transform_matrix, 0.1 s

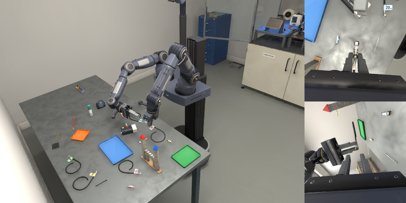R 530 217 151, -40 89 -19, -12 -26 -96, 24. L 487 315 131, 9 -21 -97, -91 -42 1, 11. Base. Camera 1006 1360 1070, -39 -74 -55, -86 51 -8
right matrix: 0.906 -0.123 -0.404 0.530 0.364 -0.258 0.895 0.217 -0.215 -0.958 -0.189 0.151; gripper: 0.024
left matrix: 0.410 -0.908 0.089 0.487 -0.884 -0.419 -0.208 0.315 0.226 0.006 -0.974 0.131; gripper: 0.011
base: 0.000 0.000 0.000

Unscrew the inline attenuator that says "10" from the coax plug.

right matrix: 0.907 -0.123 -0.404 0.520 0.363 -0.260 0.895 0.243 -0.215 -0.958 -0.191 0.144
left matrix: 0.395 -0.914 0.089 0.488 -0.883 -0.405 -0.236 0.312 0.252 0.015 -0.968 0.137; gripper: 0.000
